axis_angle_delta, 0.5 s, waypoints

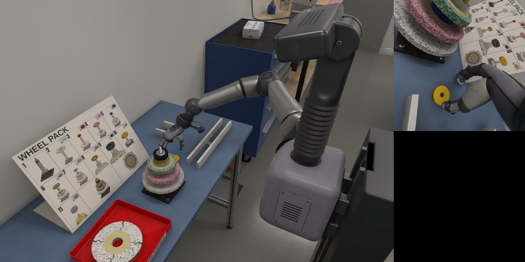R 548 -186 60, -1 0 -100, 65 76 0, 56, tips 13 5 104, 20 74 105, 5 74 105, -9 34 55. Base. Camera 38 558 806, 38 -71 -59, -88 -47 0

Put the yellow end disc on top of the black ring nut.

position: 0.0 -0.4 -4.9; rotation: -0.17 -0.19 0.97 2.4; gripper: 5.6; thumb: 0.0 -0.1 0.0; index: 0.0 0.0 0.0; middle: 0.0 0.1 0.0; ring: 0.0 0.0 -0.1
base: 0.0 0.0 0.0
